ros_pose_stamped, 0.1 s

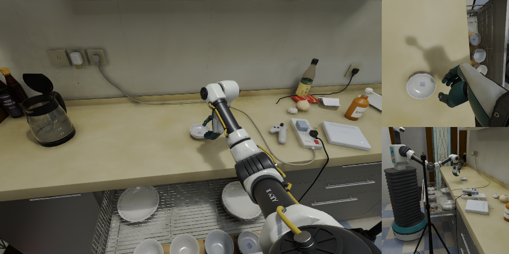R 541 -525 965, 71 19 -68, -68 -9 -73, 25, tips 15 27 124, 21 67 125, 4 67 125, -12 68 122, -27 70 109. Base. Head -38 37. Camera 72 -59 1487, 62 -49 -62, -61 -79 1
pose: {position: {x: 0.5414, y: -0.5249, z: 0.9650}, orientation: {x: -0.700, y: 0.592, z: -0.229, w: 0.326}}
gripper: {position: 0.0254}
thumb: {thumb_x: 0.0148, thumb_y: 0.0269, thumb_z: 0.1240}
index: {index_x: 0.0207, index_y: 0.0672, index_z: 0.1253}
middle: {middle_x: 0.0038, middle_y: 0.0673, middle_z: 0.1254}
ring: {ring_x: -0.0123, ring_y: 0.0680, ring_z: 0.1217}
little: {little_x: -0.0273, little_y: 0.0697, little_z: 0.1090}
base: {forward: 0.0000, left: 0.0000, turn_left: 0.000}
head: {pan: -0.661, tilt: 0.644}

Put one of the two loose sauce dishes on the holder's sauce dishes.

pose: {position: {x: 0.5556, y: -0.5527, z: 0.9496}, orientation: {x: -0.685, y: 0.611, z: -0.262, w: 0.298}}
thumb: {thumb_x: 0.0149, thumb_y: 0.0266, thumb_z: 0.1240}
index: {index_x: 0.0206, index_y: 0.0674, index_z: 0.1254}
little: {little_x: -0.0273, little_y: 0.0696, little_z: 0.1089}
base: {forward: 0.0000, left: 0.0002, turn_left: 0.000}
